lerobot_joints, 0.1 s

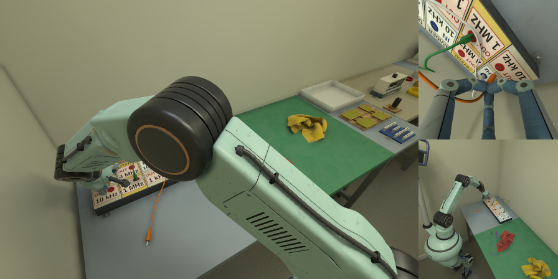R joints -11 42 80 -44 35 -36, 670 42 101, 42 -30 -85, 21 95 -23, 1, tips 0 -9 133, 5 3 131, -8 6 134. Torso joints 273. Base. Camera 136 206 671, 43 -62 -66, -81 -58 1
{"j1.pos": -11.5, "j2.pos": 42.3, "j3.pos": 79.8, "j4.pos": -43.9, "j5.pos": 35.4, "j6.pos": -36.3, "grip.pos": 1, "thumb_x.pos": 0.0, "thumb_y.pos": -9.4, "thumb_z.pos": 133.3, "index_x.pos": 4.8, "index_y.pos": 3.1, "index_z.pos": 130.6, "middle_x.pos": -8.4, "middle_y.pos": 6.2, "middle_z.pos": 133.5, "t1.pos": 273.2, "forward.pos": 0.0, "left.pos": 0.0, "turn_left.pos": 0.0}

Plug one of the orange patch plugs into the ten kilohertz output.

{"j1.pos": -11.4, "j2.pos": 42.4, "j3.pos": 80.1, "j4.pos": -43.4, "j5.pos": 35.2, "j6.pos": -36.7, "grip.pos": 0, "thumb_x.pos": 0.0, "thumb_y.pos": -1.0, "thumb_z.pos": 127.4, "index_x.pos": -2.1, "index_y.pos": -1.0, "index_z.pos": 126.2, "middle_x.pos": 2.5, "middle_y.pos": -1.7, "middle_z.pos": 124.4, "t1.pos": 273.2, "forward.pos": 0.1, "left.pos": -0.1, "turn_left.pos": 0.0}
